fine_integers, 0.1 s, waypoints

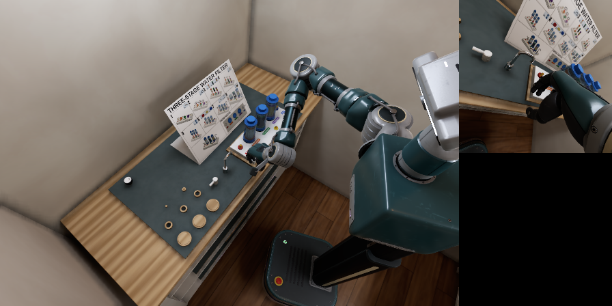R 386 -184 110, -5 -7 -100, 79 -61 0, 36, tips 15 20 124, 24 71 126, 6 72 125, -10 40 66, -21 39 60. Base. Camera 338 348 954, 17 -54 -82, -96 -29 0
38636,-18443,11036,27771,13714,-1165,3628,1499,2004,12414,2354,7111,12586,582,7153,12527,-962,4003,6628,-2075,3917,5957,0,0,0

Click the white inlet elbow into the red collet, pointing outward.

46178,-12169,9788,24225,17940,-2317,3404,1505,2223,12444,2351,7180,12574,682,7130,12528,-1062,4003,6626,-2171,3917,5958,6,-15,-2
